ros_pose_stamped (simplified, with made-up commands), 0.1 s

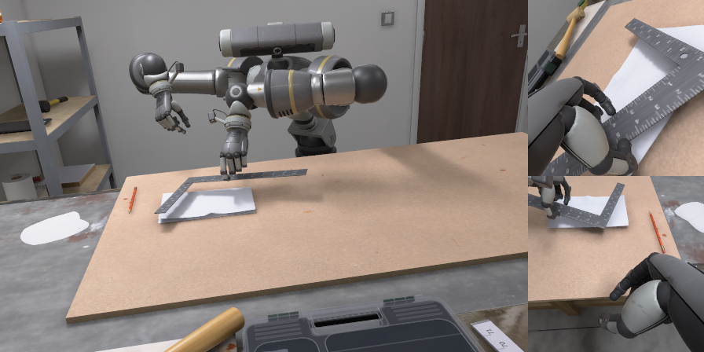R 614 -80 127, -43 38 -82, 89 34 -31, 9, tips 12 24 104, 13 55 105, 5 36 62, -8 34 55, -18 33 50. L 715 183 55, 0 1 -100, -90 -43 0, 20, tips 15 -17 92, 15 -62 92, 5 -38 53, -8 -35 48, -18 -35 43. Camera 1432 867 444, -72 -59 -37, -61 79 -7
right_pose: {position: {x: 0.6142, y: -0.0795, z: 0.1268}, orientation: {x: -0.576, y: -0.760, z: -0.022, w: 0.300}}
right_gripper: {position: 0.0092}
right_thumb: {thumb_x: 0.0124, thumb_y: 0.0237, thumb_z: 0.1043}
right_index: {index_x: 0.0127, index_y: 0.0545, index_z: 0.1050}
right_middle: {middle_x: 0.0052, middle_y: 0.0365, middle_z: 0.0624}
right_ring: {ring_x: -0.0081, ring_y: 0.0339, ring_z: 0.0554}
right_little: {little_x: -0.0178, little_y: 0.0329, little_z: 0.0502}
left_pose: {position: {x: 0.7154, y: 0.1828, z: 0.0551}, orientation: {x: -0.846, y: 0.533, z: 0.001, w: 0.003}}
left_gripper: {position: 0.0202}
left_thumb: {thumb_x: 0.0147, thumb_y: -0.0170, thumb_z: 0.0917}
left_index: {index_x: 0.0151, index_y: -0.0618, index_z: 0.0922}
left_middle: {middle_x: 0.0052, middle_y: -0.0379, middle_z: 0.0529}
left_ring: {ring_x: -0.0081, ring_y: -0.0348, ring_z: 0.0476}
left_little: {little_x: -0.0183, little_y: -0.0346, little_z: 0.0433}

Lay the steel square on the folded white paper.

right_pose: {position: {x: 0.6140, y: -0.0797, z: 0.1267}, orientation: {x: -0.576, y: -0.760, z: -0.023, w: 0.300}}
right_gripper: {position: 0.0093}
right_thumb: {thumb_x: 0.0125, thumb_y: 0.0237, thumb_z: 0.1038}
right_index: {index_x: 0.0125, index_y: 0.0544, index_z: 0.1054}
right_middle: {middle_x: 0.0052, middle_y: 0.0364, middle_z: 0.0624}
right_ring: {ring_x: -0.0081, ring_y: 0.0340, ring_z: 0.0555}
right_little: {little_x: -0.0175, little_y: 0.0330, little_z: 0.0497}
left_pose: {position: {x: 0.7350, y: 0.1605, z: 0.0524}, orientation: {x: -0.846, y: 0.533, z: -0.001, w: 0.004}}
left_gripper: {position: 0.0052}
left_thumb: {thumb_x: 0.0164, thumb_y: -0.0433, thumb_z: 0.0787}
left_index: {index_x: 0.0191, index_y: -0.0343, index_z: 0.0755}
left_middle: {middle_x: 0.0052, middle_y: -0.0379, middle_z: 0.0528}
left_ring: {ring_x: -0.0082, ring_y: -0.0345, ring_z: 0.0482}
left_little: {little_x: -0.0180, little_y: -0.0347, little_z: 0.0433}
